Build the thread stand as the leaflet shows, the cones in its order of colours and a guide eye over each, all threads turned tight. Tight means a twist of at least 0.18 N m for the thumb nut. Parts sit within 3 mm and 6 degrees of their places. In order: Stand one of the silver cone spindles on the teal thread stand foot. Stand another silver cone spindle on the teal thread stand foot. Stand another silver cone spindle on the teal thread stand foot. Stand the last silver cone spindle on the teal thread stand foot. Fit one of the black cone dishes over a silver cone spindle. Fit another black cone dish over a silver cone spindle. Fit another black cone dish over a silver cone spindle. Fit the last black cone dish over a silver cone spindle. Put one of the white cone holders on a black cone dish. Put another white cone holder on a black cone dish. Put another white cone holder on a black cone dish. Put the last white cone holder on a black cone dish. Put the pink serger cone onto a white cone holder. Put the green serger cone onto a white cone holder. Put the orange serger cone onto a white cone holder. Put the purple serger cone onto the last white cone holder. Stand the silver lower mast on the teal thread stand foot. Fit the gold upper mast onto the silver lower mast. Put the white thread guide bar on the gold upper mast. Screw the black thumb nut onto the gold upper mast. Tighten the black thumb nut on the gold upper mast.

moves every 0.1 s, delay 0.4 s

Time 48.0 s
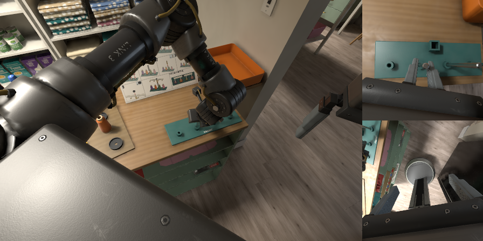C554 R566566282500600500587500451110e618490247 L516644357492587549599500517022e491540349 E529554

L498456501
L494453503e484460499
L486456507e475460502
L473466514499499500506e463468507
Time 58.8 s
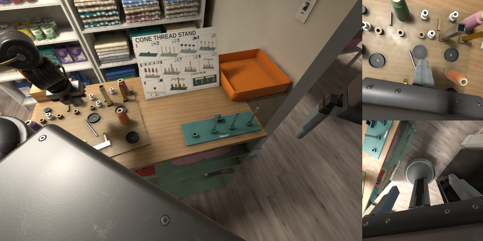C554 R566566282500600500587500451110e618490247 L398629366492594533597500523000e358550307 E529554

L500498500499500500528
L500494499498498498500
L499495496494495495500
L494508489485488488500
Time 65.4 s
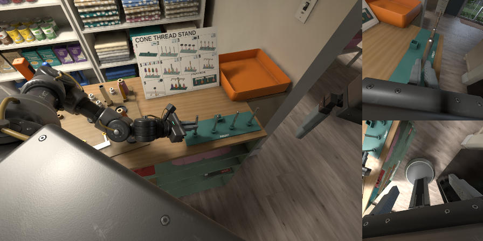C554 R566566282500600500587500451110e618490247 L514642346583542537540500408009e401587343 E529554

L500506499
L500506499
L500506500
L500506500
L500507500
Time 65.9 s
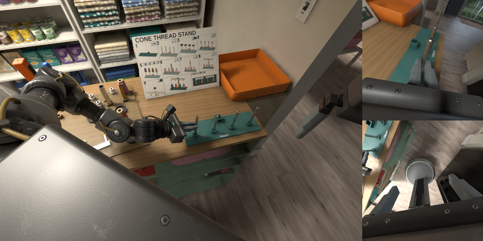C554 R566566282500600500587500451110e618490247 L513643346583542537540500408009e402588343 E529554

L500507500
L500506500
L500506500
L500505499
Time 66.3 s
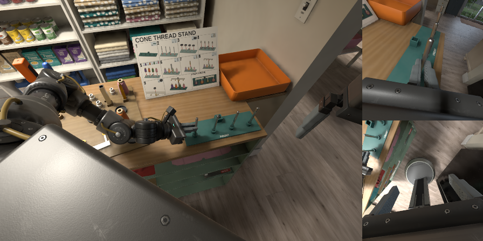C554 R566566282500600500587500451110e618490247 L513646346583542537540500409009e402589342 E529554

L500503499
L500500500
hold
hold
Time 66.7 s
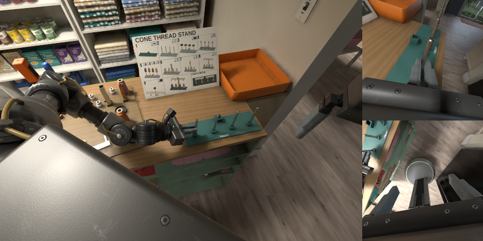C554 R566566282500600500587500451110e618490246 L513648346583542536540500408009e403591342 E529554

hold
hold
hold
L500500499500500500513
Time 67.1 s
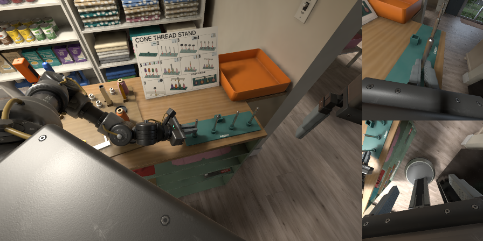C554 R566566282500600500587500451110e618490246 L513648346583542536540500408009e403591342 E529554

hold
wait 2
L500496500
L500486500
L500472500
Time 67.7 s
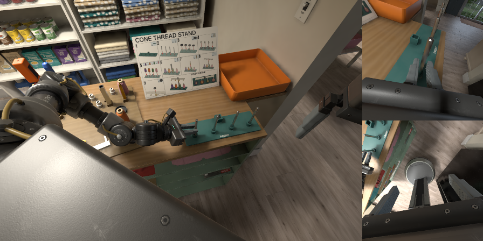C554 R566566282500600500587500451110e618490246 L513648346583542537540500408022e403591341 E529554

L500456501
L498448502499500501500
L494448506498499501500e486459509
L488456511496498502540
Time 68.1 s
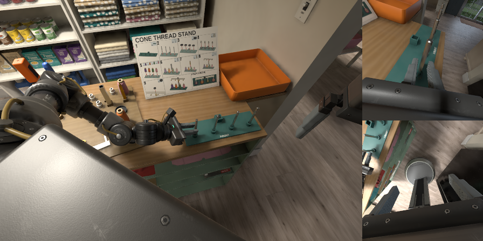C554 R566566282500600500587500451110e618490247 L513647346583542536540500408022e402590342 E529554

L479469520493495504540
L470482528490492505540
L462497533488490506540
L458506533488489507535
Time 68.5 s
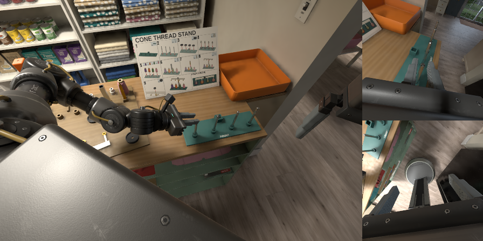C554 R566566282500600500587500451110e618490247 L512628347582543537541499409022e397579344 E529554

L456510532488488507500
L456511530488487507500
L456511528488486507500
L455511525489486507500e484486488
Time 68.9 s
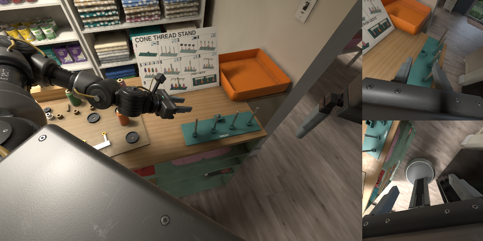C554 R566566282500600500587500451110e617490246 L502620356576552538549492413052e388562343 E529554

L454510522490486507500
L453511520491485507500
L454511517492485506500
L453510515492485506500
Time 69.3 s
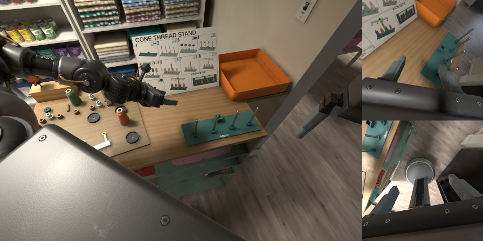C554 R566566282500600500587500451110e618490246 L485624368565564541564483425072e380556337 E529554

L452510512493484506500
L451510510493484506500
L450510507494483506500
L450509505495484506500
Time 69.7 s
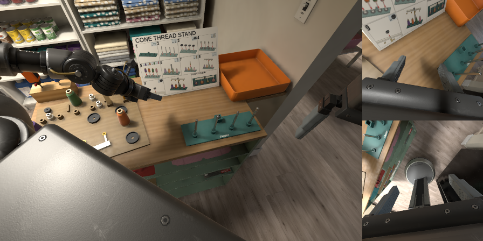C554 R566567282500600500587500451110e618490247 L467629376551574543578481441072e375553332 E529554

L449510502496483506500
L449510500496483506500
L448510497497483506500
L448509495498483506500
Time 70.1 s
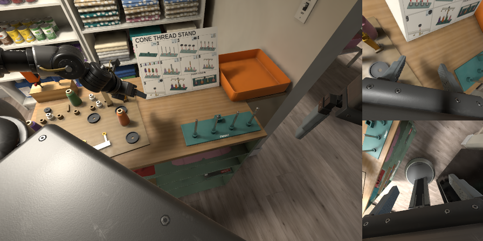C554 R566567282500600500587500451110e618490247 L449632380536582545590482461072e370552326 E529554

L446511492498482506500
L446512490499482506500e488503478
L447515488500483505500
L448518486501483505500
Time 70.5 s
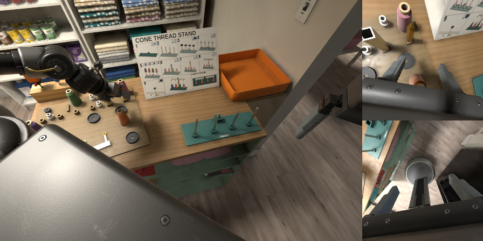C554 R566567282500600500587500451110e618490247 L429636380519586547598488483072e365552319 E529554

L454522485501485505500
L462524487501488504500
L477522492501493502500
L488518496500497501500
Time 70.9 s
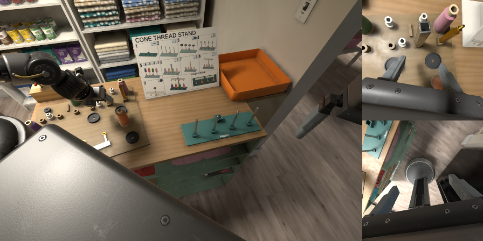C554 R566566282500600500587500451110e618490246 L408641377502588548600495506072e360553311 E529554

L497509499500499501500
hold
hold
L500500499
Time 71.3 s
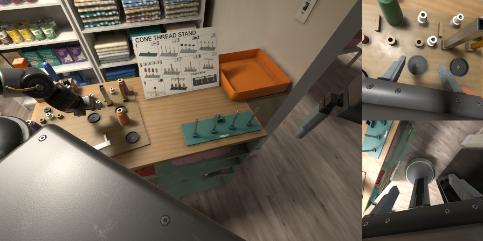C554 R566566282500600500587500451110e618490247 L393649372490587548597499522072e358553307 E529554

hold
hold
L500505500
L500513501
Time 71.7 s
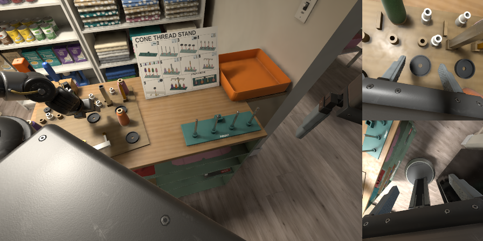C554 R566566282500600500587500451110e618490246 L392652371488587548597500523072e358553308 E529554

L500519501
L500522500
L501518500
L500514499
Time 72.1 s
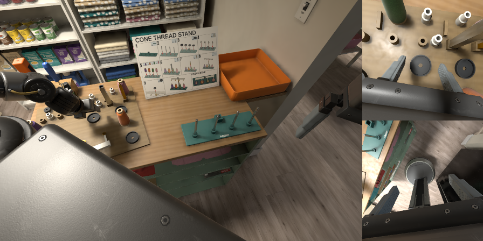C554 R566566282500600500587500451110e618490246 L392652371489587548597500523072e359553308 E529554

L501507500
hold
hold
L500500499500500500460
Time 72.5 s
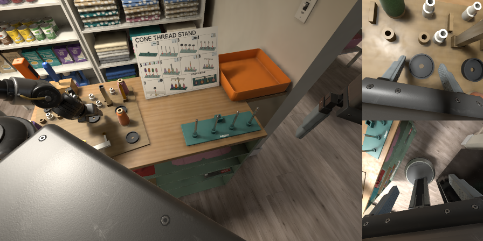C554 R566566282500600500587500451110e618490246 L392660372488587548597500523072e361554313 E529554

L500500500500500500460
L500500500500500500460
L500499500500500500460
L500499500500500500490
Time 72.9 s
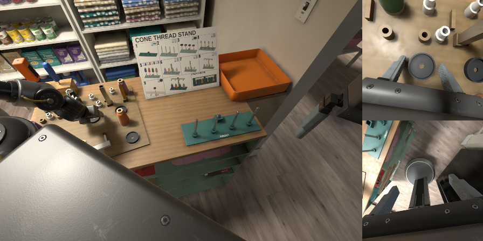C554 R566566282500600500587500451110e618490247 L393662372488587548597500523072e362554314 E529554

L500499500500500500490
L500500500500500500490
hold
hold
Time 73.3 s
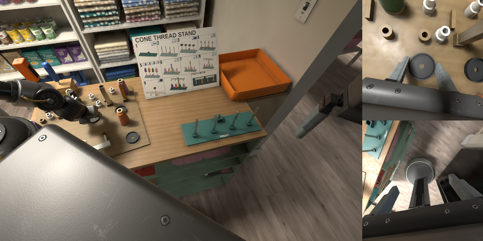C554 R566566282500600500587500451110e618490246 L393662372488587548597500523057e362554314 E529554

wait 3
L502489500
L505478500
L513467502
L523463504
L534463507
L543466509
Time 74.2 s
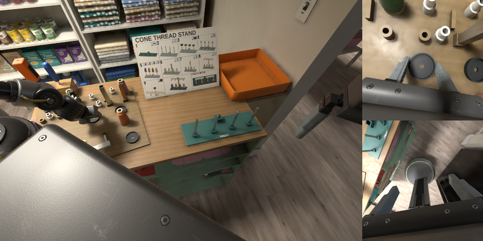C554 R566566282500600500587500451110e618490246 L393661372489587548597500523057e362554314 E529554

L549471510500501500500
L552474511
L553477511
L554479511
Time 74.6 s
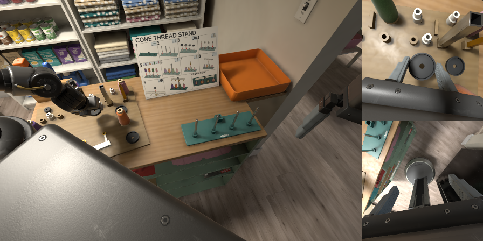C554 R566566282500600500587500451110e618490247 L401647373489587548597500523057e361553313 E529554

L556483511e552491553
L557487511499501501500e558485551
L554494510e562477545
L551499510e560480537
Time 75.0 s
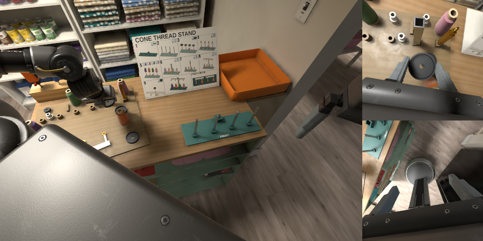C554 R566566282500600500587500451110e618490246 L419637377490587549598499522057e372552328 E529554

L544508508e552489527
L536516506e543502520
L529526505
L523533504501501499500
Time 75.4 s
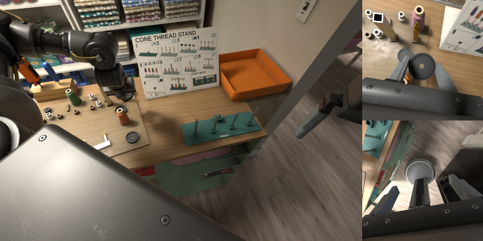C554 R566566282500600500587500451110e618490246 L438632380490587548598500521057e392547347 E529554

L516537503
L510538502
L505531501
L502522499
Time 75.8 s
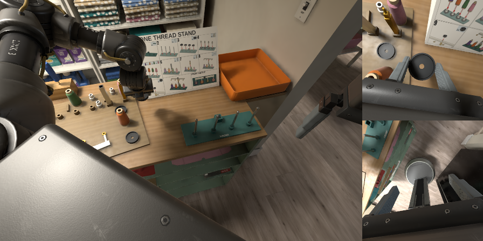C554 R566566282500600500587500451110e617490246 L455637384489587548598500521056e411546356 E529554

L500511499500500500500
hold
hold
hold
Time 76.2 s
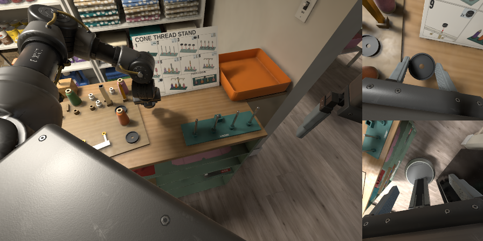C554 R566566282500600500587500451110e617490246 L460651385490587549598500521056e417555358 E529554

B500500495
B500500481
L501500500 B500500463
R502500498 B500500453
B500500457
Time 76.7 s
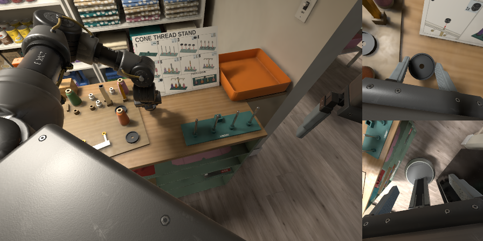C554 R566566282500600500587500451110e618490246 L460654385490587549598500521056e418557358 E529554

B500500471
hold
R496499502 L496501501
L496501501
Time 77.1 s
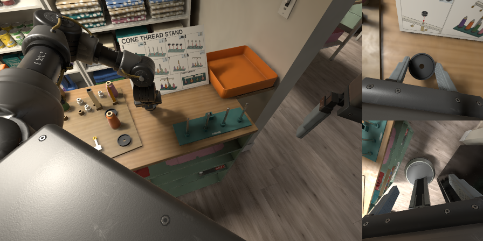C554 R566566282500600500587500451110e618490246 L461654385490587549598500521056e418557358 E529554

hold
hold
hold
hold
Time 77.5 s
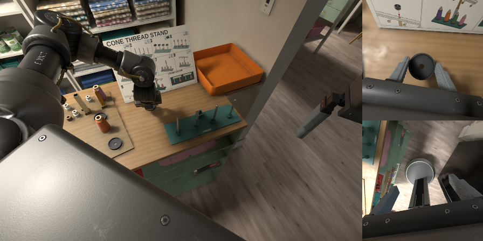C554 R566566282500600500587500451110e617490246 L460654385490587549598500521056e417557358 E529554

hold
hold
hold
hold
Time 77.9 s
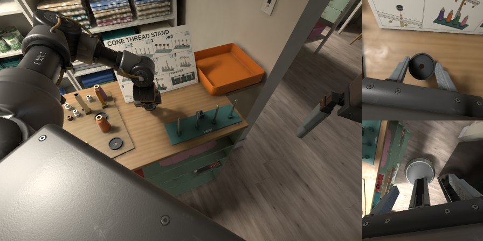C554 R566566282500600500587500451110e617490246 L460654385490587549598500521056e417557358 E529554

L511495498
L523491497
L538486496
L548482495500501500500e551488509
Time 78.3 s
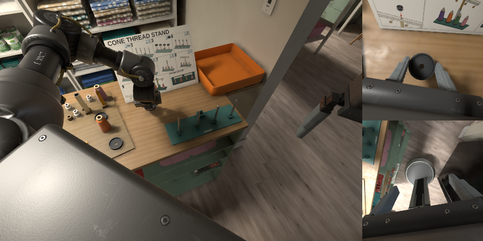C554 R566566282500600500587500451110e618490246 L460654385490587549598500521056e418557358 E529554

L555479493e561479509
L557479493e568472506
L556479493e566473500
L555479493500501501500e562476495
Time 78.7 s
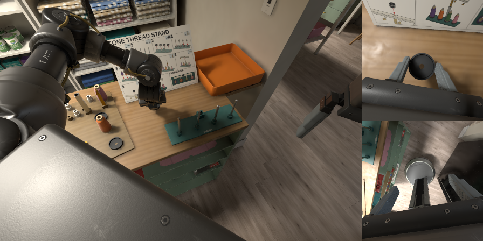C554 R566566282500600500587500451110e618490246 L468651384490587549598499521056e425556360 E529554

L555479493e558476491
L556478493e555478488
L556478493e552479485
L556480493500501500500e551478481
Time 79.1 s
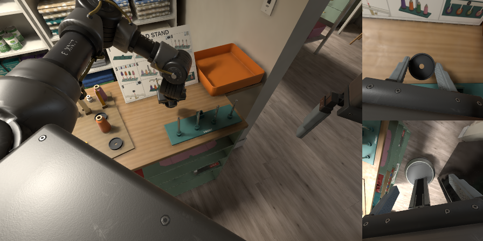C554 R566566282500600500587500451110e617490246 L489644381491587549598499520056e449547362 E529554

L555479493e548480479
L556478493e545486478
L555479493e543493477
L556480494500501499500e543495475
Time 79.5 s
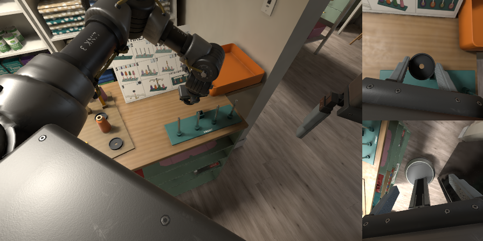C554 R566566282500600500587500451110e618490246 L510636379490587549598500519056e471539357 E529554

L555484494
L554489493
L546499494
L536508495501501500500
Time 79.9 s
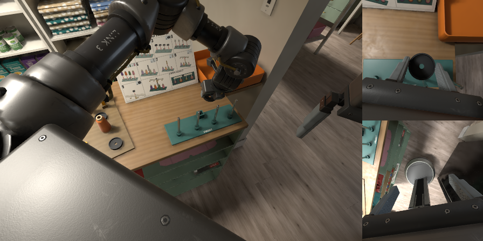C554 R566566282500600500587500451110e617490246 L531627376491587549598500518056e489533349 E529554

L521514498
L510515499
L502510501
L500505500
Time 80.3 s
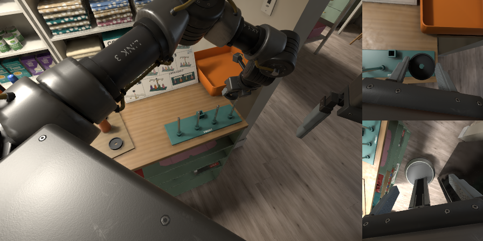C554 R566566282500600500587500451110e617490246 L552623374491587548598500517056e505535338 E529554

hold
hold
hold
L499500500
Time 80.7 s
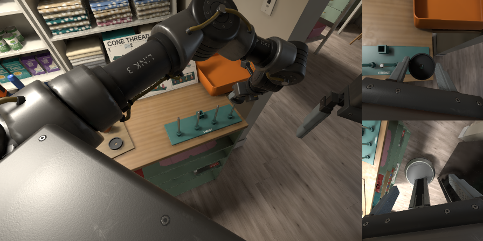C554 R566566282500600500587500451110e617490246 L558628373492587549599500516056e510540334 E529554

L498502501501500500500
L499504501502500501500
L499506500
L500505499
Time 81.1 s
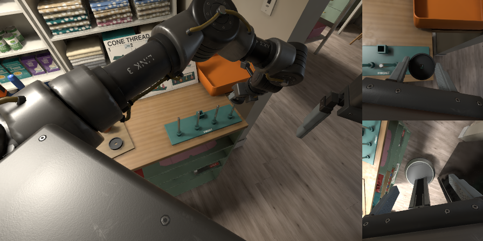C554 R566566282500600500587500451110e617490246 L558628373492587549599500516056e510540334 E529554

hold
L500501500
hold
hold
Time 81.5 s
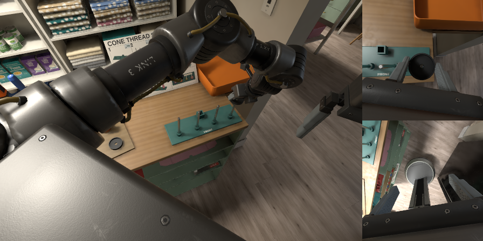C554 R566566282500600500587500451110e618490246 L557630373491586551599500516056e511542334 E529554

L500510499
L500522500
L500535500
L500542501e503537497
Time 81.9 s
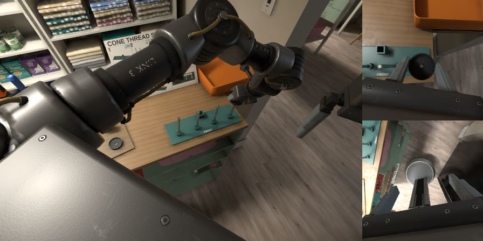C554 R566566282500600500587500451110e617490246 L557631373491586551599501516056e511542334 E529554

L500543500e501541497
L499539500
L499529500
L500520499
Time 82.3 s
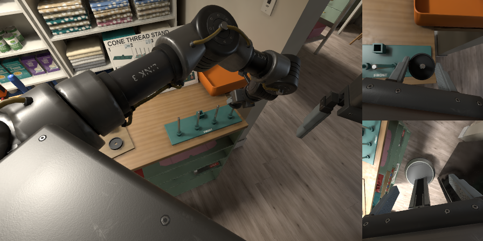C554 R566566282500600500587500451110e617490246 L557638374491586551599501517056e512548333 E529554

L500509499
hold
hold
hold
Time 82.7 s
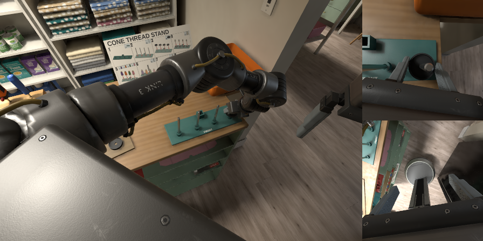C554 R566566282500600500587500451110e617490246 L557653373491586550599501517056e513561331 E529554

L500501500
L500503500e497507501
L501504500e497508500
L500505500e497509500
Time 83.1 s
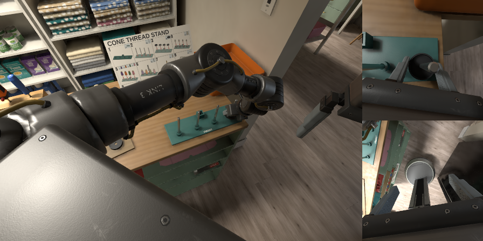C554 R566566282500600500587500451110e617490246 L557655373491586551599501516056e513563331 E529554

hold
hold
L500500500
hold
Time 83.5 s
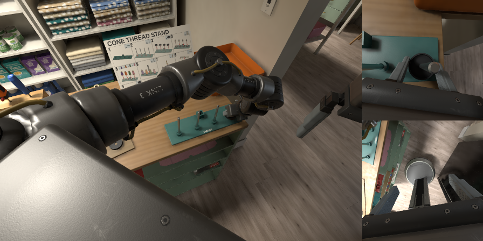C554 R566566282500600500587500451110e617490246 L557656373491586551599500516056e512565331 E529554

hold
hold
hold
hold
L500500500500500500513
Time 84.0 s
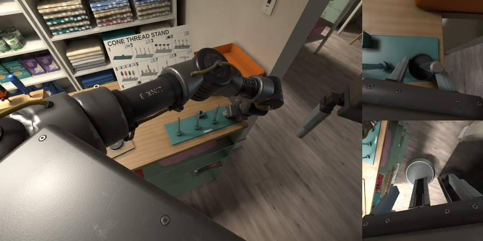C554 R566566282500600500587500451110e618490246 L557657373491586551599500516056e512566331 E529554

hold
hold
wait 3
L499494500
L499483500
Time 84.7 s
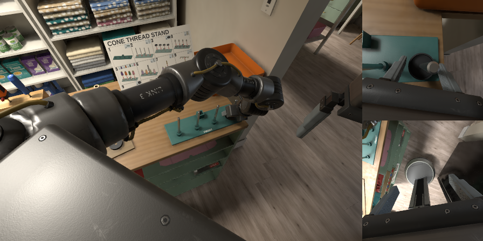C554 R566566282500600500587500451110e617490246 L557657373491586551599501516069e512566331 E529554

L498467501
L495453501
L490445503500499499500e487454518
L484445505499498499500e484450517
L478450507499497500503e483447513
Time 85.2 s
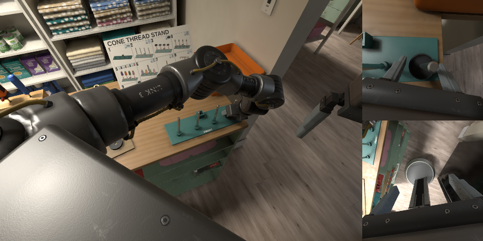C554 R566566282500600500587500451110e617490246 L557654373491586551599501516069e512564332 E529554

L470458509499497501500e478451513
L463467511499497500500e474455514
L456477512499496500500e468463516
L450486512499495500500e462474519
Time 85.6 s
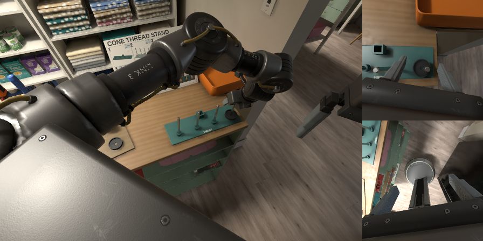C554 R566566282500600500587500451110e617490246 L554635374492586551598499517069e507548338 E529554

L443495513499495500500e457485522
L437502513499494500500
L431506513499494500500
L428507511498493500500
